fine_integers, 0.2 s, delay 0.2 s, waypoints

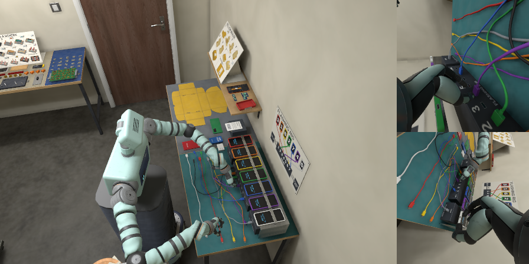R 531 -267 225, 56 -11 -82, 20 98 0, 11, tips 15 23 91, 14 56 92, 6 37 63. L 604 104 73, 58 20 -79, -23 97 7, 10, tips 16 -23 104, 14 -53 105, 6 -38 53. Base. Camera 523 -867 1635, -9 66 -75, 99 10 -3
53120,-26669,22455,2549,25204,-755,1068,1460,2298,9090,1449,5567,9157,553,3685,6258,60373,10429,7281,-2565,24848,1897,1014,1568,-2292,10407,1382,-5334,10451,557,-3798,5292,0,0,0

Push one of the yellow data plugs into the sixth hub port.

53107,-26667,22462,2619,25156,-748,972,1450,2307,9089,1513,5481,9149,553,3690,6272,56291,11008,11281,-5178,24510,2591,807,1259,-2598,10407,1381,-5402,10408,558,-3687,6215,3,-4,0
